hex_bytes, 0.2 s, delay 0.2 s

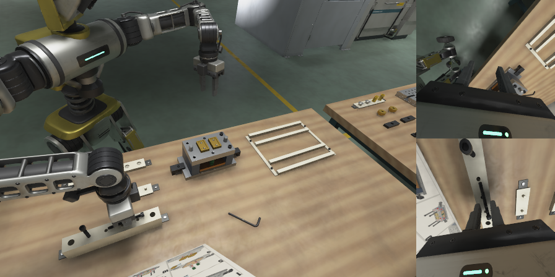R -170 553 257, -1 100 0, -44 0 90, 21. L 38 460 737, 9 99 -7, 74 -11 -66, 50. Base. Camera 627, 5 70 71, 100 -8 0

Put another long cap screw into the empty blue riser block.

7FF802821800800800CF16B4A7C7F6605698BC6BC2800800800
